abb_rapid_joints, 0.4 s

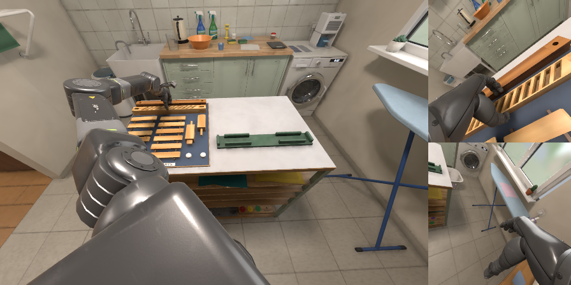R joints 3 81 47 119 89 -103 23, 316 -438 1194, 0 0 -100, 100 0 0, 96, tips 15 -12 123, 21 106 124, 4 106 125, -13 107 122, -28 104 102. L joints 43 90 -63 57 87 -37 25, 339 802 915, 1 0 -100, -64 -77 0, 48, tips 14 -15 125, 24 -78 126, 7 -79 125, -10 -40 66, -21 -39 59. Torso joints 323. Base. Head 48 48. Camera 52 60 1412, 43 50 -75, 74 -67 -1
T_ROB_R: MoveAbsJ [3.1,80.6,46.5,119.0,88.6,-103.4,22.7], vmax, fine, tool0;
T_ROB_R: g_MoveTo 96.0;
T_ROB_R: Set_thumb [15.0,-12.0,123.1];
T_ROB_R: Set_index [21.1,105.6,124.2];
T_ROB_R: Set_middle [4.0,106.3,125.3];
T_ROB_R: Set_ring [-12.5,106.7,121.6];
T_ROB_R: Set_little [-28.1,104.4,102.2];
T_ROB_L: MoveAbsJ [43.0,90.3,-63.0,57.5,86.7,-37.2,24.9], vmax, fine, tool0;
T_ROB_L: g_MoveTo 48.3;
T_ROB_L: Set_thumb [14.4,-15.3,124.5];
T_ROB_L: Set_index [23.5,-78.4,125.6];
T_ROB_L: Set_middle [6.6,-78.7,125.3];
T_ROB_L: Set_ring [-9.9,-40.3,66.3];
T_ROB_L: Set_little [-21.0,-39.3,59.5];
Set_torso [323.3];
Set_base [0.0,0.0,0.0];
Set_head [47.9,47.9];

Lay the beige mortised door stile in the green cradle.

T_ROB_R: MoveAbsJ [3.1,80.7,46.4,119.0,88.7,-103.3,22.8], vmax, fine, tool0;
T_ROB_R: Set_thumb [14.9,-12.0,123.1];
T_ROB_L: MoveAbsJ [40.8,88.0,-64.6,55.3,87.9,-33.5,25.0], vmax, fine, tool0;
T_ROB_L: g_MoveTo 48.5;
T_ROB_L: Set_thumb [14.5,-15.1,124.6];
T_ROB_L: Set_index [23.5,-78.7,125.6];
T_ROB_L: Set_middle [6.5,-78.8,125.3];
T_ROB_L: Set_ring [-9.9,-39.9,66.2];
T_ROB_L: Set_little [-20.7,-39.3,59.5];
Set_base [-0.1,0.0,0.0];
Set_head [47.8,48.0];
